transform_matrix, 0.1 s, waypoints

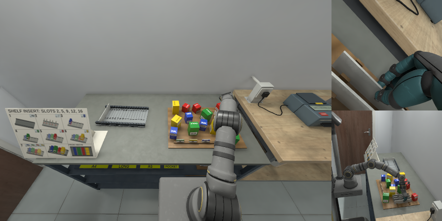R 562 -306 50, 0 5 -100, 0 -100 -5, 0, tips 12 34 104, 19 44 105, 4 44 105. Base. Head 0 46. Camera 21 158 682, 70 0 -72, 0 -100 0
matrix: 1.000 -0.001 0.004 0.562 -0.001 -0.999 0.048 -0.306 0.004 -0.048 -0.999 0.050; gripper: 0.000; thumb: 0.012 0.034 0.104; index: 0.019 0.044 0.105; middle: 0.004 0.044 0.105
base: 0.000 0.000 0.000
head: 0.000 0.801

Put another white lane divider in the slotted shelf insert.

matrix: 1.000 -0.001 0.004 0.562 -0.001 -0.999 0.048 -0.306 0.004 -0.048 -0.999 0.060; thumb: 0.014 0.051 0.097; index: 0.018 0.038 0.102; middle: 0.004 0.035 0.100
base: 0.000 -0.001 0.000
head: -0.013 0.796
